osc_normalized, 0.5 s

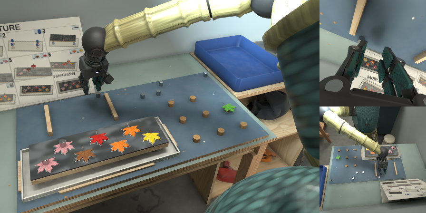R 848 73 99, 44 7 -90, -13 99 1, 34. Camera 26 230 649, 69 -37 -62, -44 -89 4

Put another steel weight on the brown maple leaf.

[0.263, -0.175, -0.122, -0.014, 0.032, -0.064, 0.39]
